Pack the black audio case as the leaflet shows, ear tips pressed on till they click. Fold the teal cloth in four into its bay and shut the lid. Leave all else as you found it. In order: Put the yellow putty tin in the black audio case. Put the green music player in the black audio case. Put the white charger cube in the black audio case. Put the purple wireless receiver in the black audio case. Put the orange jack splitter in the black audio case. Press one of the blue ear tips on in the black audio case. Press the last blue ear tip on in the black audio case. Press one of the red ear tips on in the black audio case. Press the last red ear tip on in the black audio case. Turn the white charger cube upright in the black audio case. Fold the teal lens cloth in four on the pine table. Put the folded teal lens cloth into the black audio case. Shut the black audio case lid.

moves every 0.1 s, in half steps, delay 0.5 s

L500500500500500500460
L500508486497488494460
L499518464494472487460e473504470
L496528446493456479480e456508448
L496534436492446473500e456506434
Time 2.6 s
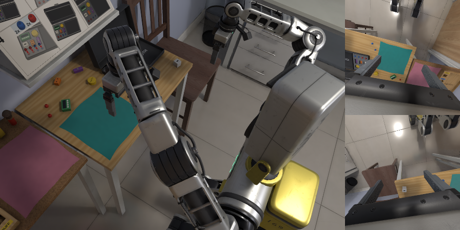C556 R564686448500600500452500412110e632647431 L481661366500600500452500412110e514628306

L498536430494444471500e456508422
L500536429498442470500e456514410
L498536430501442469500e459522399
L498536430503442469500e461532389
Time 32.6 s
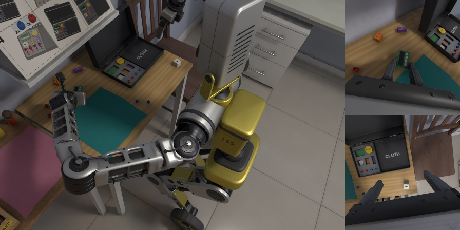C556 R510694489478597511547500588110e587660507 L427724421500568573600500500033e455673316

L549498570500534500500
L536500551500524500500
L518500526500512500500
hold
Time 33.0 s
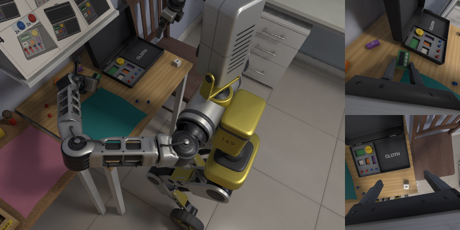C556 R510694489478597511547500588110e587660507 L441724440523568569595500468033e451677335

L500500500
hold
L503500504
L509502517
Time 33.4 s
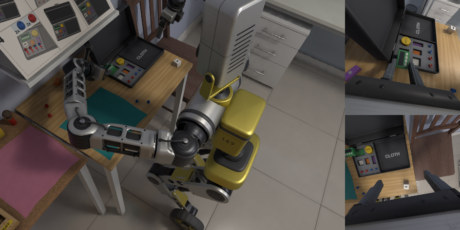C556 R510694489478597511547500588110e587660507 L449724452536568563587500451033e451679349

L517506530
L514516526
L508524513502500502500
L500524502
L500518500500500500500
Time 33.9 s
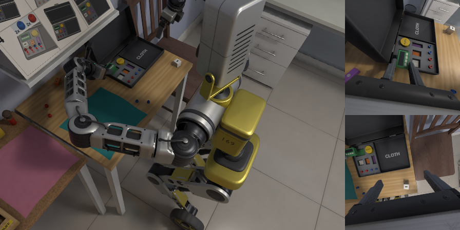C556 R510694489478597511547500588110e587660507 L449724453536568563587500451033e452679350

L500514500
L500512500
L500508500
hold
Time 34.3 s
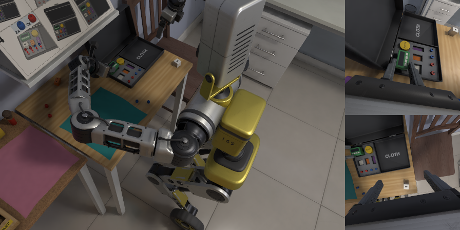C556 R510694489478597511547500588110e587660507 L452728457536568564587501451033e452682353

hold
L500502500500500500510
R502502500500498500460 L500498500500500500505
R507514495503484504460 L502478498
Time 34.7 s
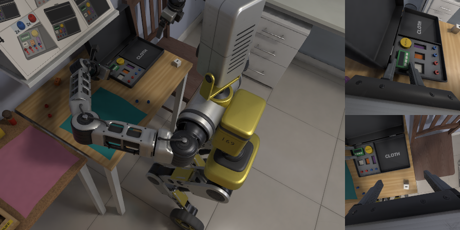C556 R510694489478597511547500588110e587660507 L452731457536568564587500451033e452683353

R515526490503466508460 L504458489
R520536485503454510500 L512460462
R524542482502446512500 L519474435e495468428
R526544482502444512500 L524484418e498472417
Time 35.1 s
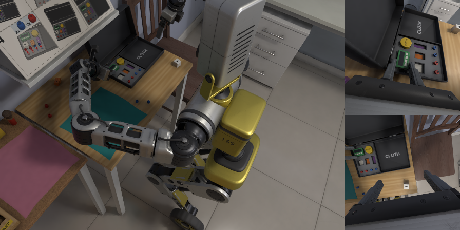C556 R510694489478597511547500588110e587660507 L452731457536568564587500451040e452683353

R526544484500444514464 L529486413e503484411
R524546482498442514500 L529488409
R526546482498442512500 L527488409
R526544482496444511500 L527490411
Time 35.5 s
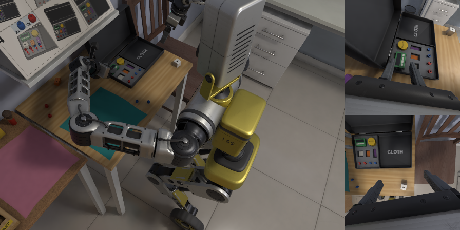C556 R513701486470595507522500598096e596669508 L454724451536568564587500451038e451678344

R524544482496444511500 L528490415
R524544482494444511500 L522492430
R524542484494446511500 L517494449
R520536487493454509500 L510498472
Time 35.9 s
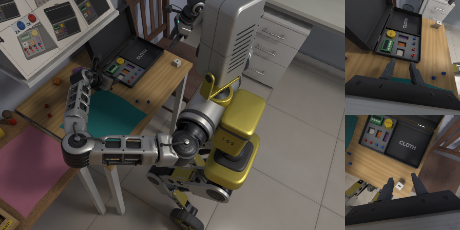C556 R519711482461592491478500598044e609681506 L460721432535568564587501451038e453675324

R515526490495466505500
R507514495496482503500
L498500500
hold
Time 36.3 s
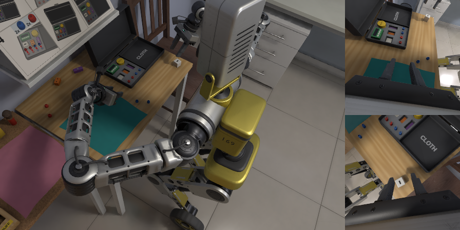C556 R524720478461587471440500580044e616687502 L465719415536568564587500451038e458675308

L500500500
R500502500
R500514500502502500500
R500526500502506500500e507510495
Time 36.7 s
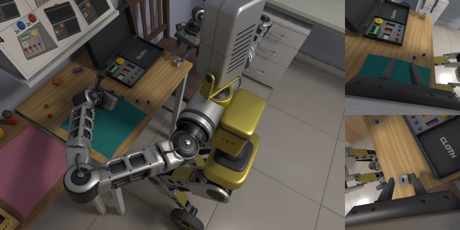C556 R527725477465585460425500566044e617688501 L466718413536568564587500451038e459675307

R500532500e503514495
R500528500e504506497
R500518500
hold
hold
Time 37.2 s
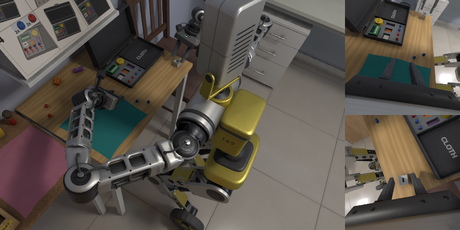C556 R527727477465585461426500567044e618689500 L466718413536568564587500451038e459676307

R500500500500500500473
hold
hold
hold
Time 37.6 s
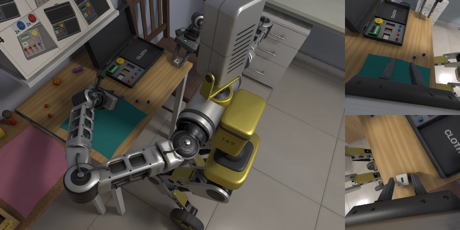C556 R527732477464585461427500568044e618689500 L466718413536568564587500451038e459675307

hold
hold
R496472501
R487450496500498500500
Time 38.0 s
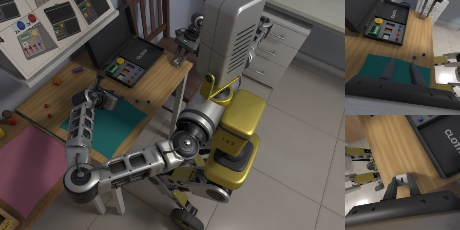C556 R527732476464585461427500568027e618689500 L466718413536568564587500451038e459675307

R455456484500496500500
R423474473500492500500
R406484468500490500500
R402488464498488500500
R398490465498488502500e381442518
R398494465500490502500e382450506
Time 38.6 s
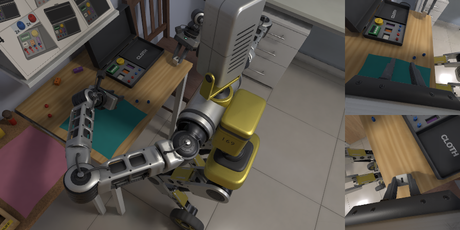C556 R524725476464585461426500567027e613685503 L466718413536568564587500451038e459675307

R398500465500490502500e382462495
R398508467500490502500
R398510467500490502500
R404510468500490502500
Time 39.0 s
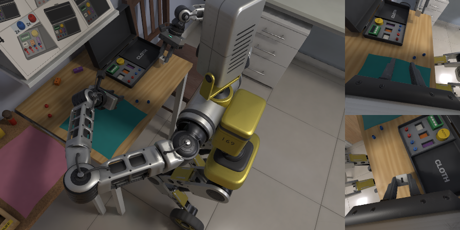C556 R504722469469585458421501561027e588672510 L466718413536568564587500451038e459675307

R419508472500492502500
R438508479500494502500
R466504491
R490502500
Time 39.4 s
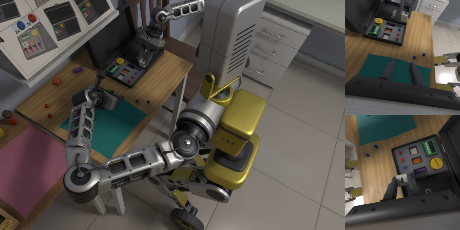C556 R482722461472585456416500554027e562666508 L466718413536568564587500451038e459675307

R498500502498500500500
R500500502
R500500500500500500500
hold
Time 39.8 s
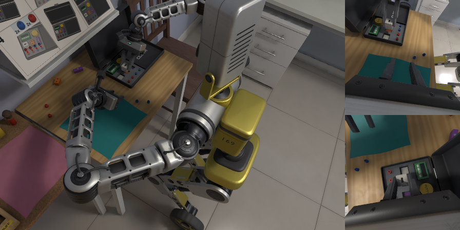C556 R466724455474585454413500549027e547667503 L466718413536568564587500451038e459675307

R500500498
R489502483
R481506470
R486516474
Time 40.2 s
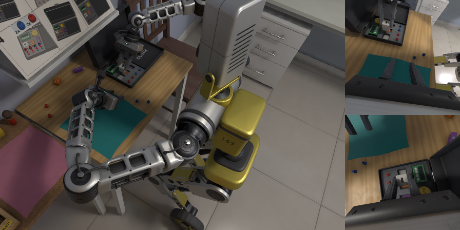C556 R465724455474585454413500549027e547667503 L466718413536568564587500451038e459675307

R494524487e487504494
R499524496e493502497
R500518500
R500514500
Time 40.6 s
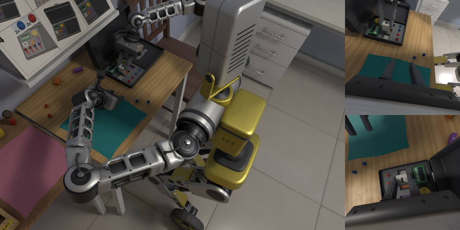C556 R464725453474585454413500549027e544667502 L466718413536568564587500451038e459675307

R500512500
R500508500
hold
hold
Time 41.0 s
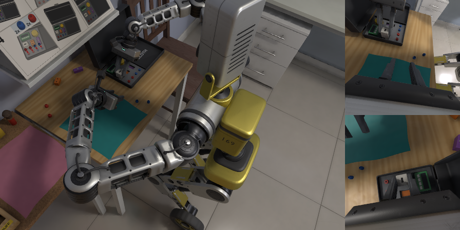C556 R462729450474585454413500549027e543668501 L466718413536568564587500451038e459675307

R500502500500500500510
R500502500500500500505
hold
hold
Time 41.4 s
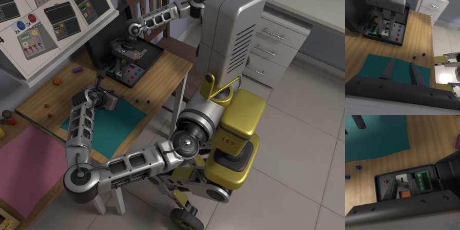C556 R462731450474585454413500549027e542669501 L466718413536568564587500451038e459675307

R500486500 L487502510498492500520
R500460500 L466506529496480503500
R515444504 L445510549496468503500e487478536
R539444506 L430512561496458503500e485470549
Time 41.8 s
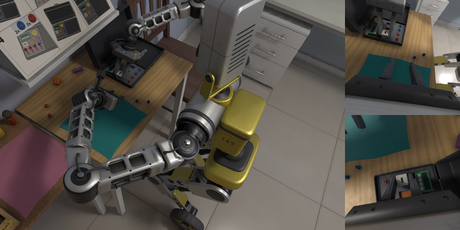C556 R462731450474585454413500549032e542669501 L466718413536568564587500451038e459675307

R566458510 L423512566496452503500e485466563
R589480513 L421512568496450501500
R602496517 L423512568494452501500
R604498517 L423512566494452501500
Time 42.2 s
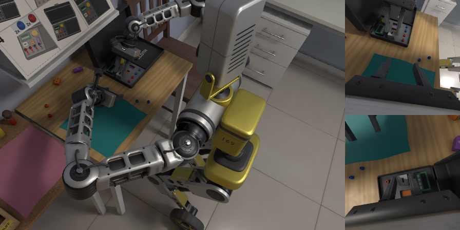C556 R464724450474585454413500549032e545666501 L459720419526569567593500463058e457673312

R603498515 L423512566496452501500
R603500515e603518511 L423512566496452501500
R593500514 L425512564496452501500
R574500511 L427510564496454501500
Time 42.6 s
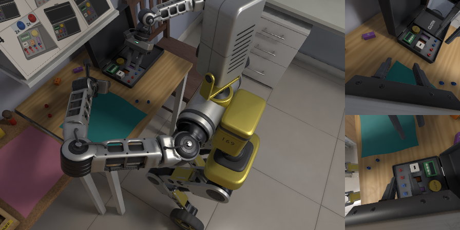C556 R482718453473585454413499549032e562664507 L442723434502572569600500498058e454666327

R550502509 L433510554496460499500e513516587
L446510543496468499500e510526569
R504500499 L466506527498478500500
L486502514
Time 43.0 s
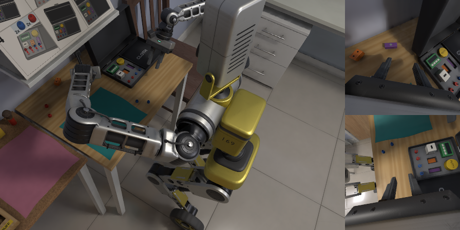C556 R503718456473585454413499550032e584668510 L426725448479575563595500532058e455659348

L496500503
L498500498500498500500
hold
hold
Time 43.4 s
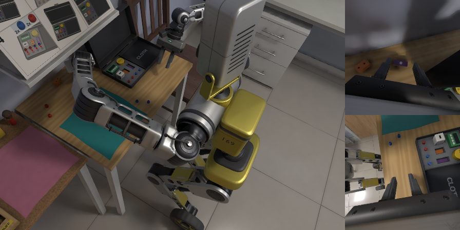C556 R510718457473585454413499549032e591672510 L415727458465576554584500554058e458663363

L500518498
L500532498
L500526500
L500506500
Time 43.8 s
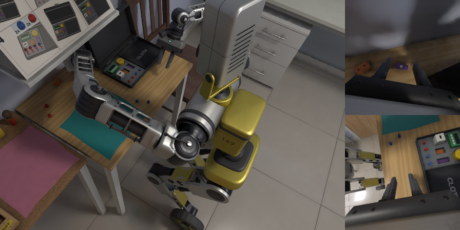C556 R510718457474585454413500549032e591672510 L414727458464576554583500555058e458663364

hold
hold
L500500500
L500500500500498500473
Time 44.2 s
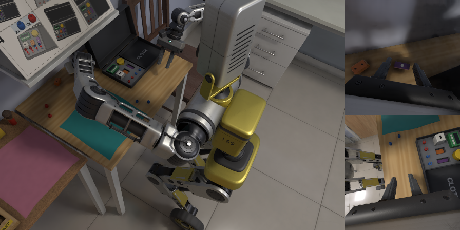C556 R510718457474585454413500549032e591672510 L414732458464576554583500555058e458665365

hold
hold
hold
hold
hold
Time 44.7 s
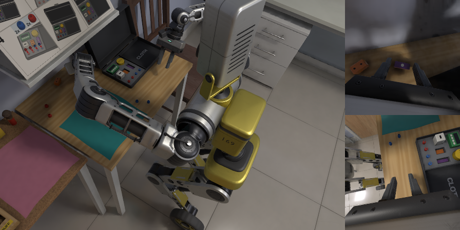C556 R510718457474585454413500549032e591672510 L414732458464576554583500555056e458665365

L502474500500502500500
L509452495500504500500
L535454479500512500500
L565472462500522500500
L582480453500528500500
L590484450500530498500
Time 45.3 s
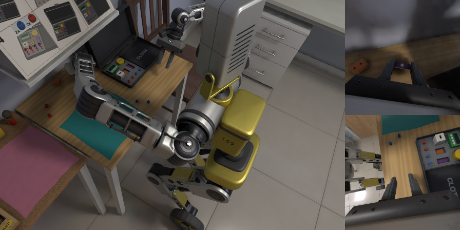C556 R510718457474585454413500549032e591672510 L414731458464577553583500556041e458664364

L592486452500534498500e502478431
L593488458500538498500
L593490488498546498500
L590494523498554500500
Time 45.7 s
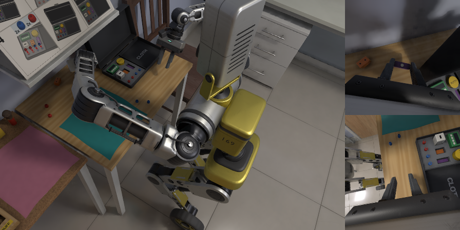C556 R510718457474585454413500549032e591672510 L424722452470576558589500546041e458655353

L582500550500560500500
L572500564500560500500
L567502569500560498500
L564508565502556500500
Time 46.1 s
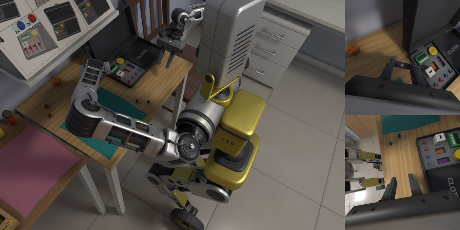C556 R510718457474585454413500549032e591672510 L444719443486576563598500521041e457654340

L548522549502542500500
L529532530502526500500
L512522514502512500500
L503508504
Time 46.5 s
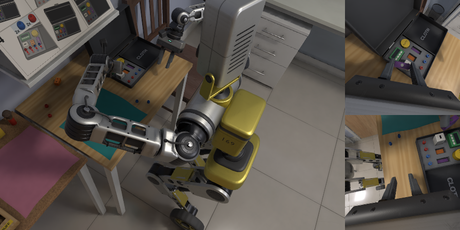C556 R510718457474585454413500549032e591672510 L461719454514577562597500477041e454666351

hold
hold
L509502517498500502500
L517506532
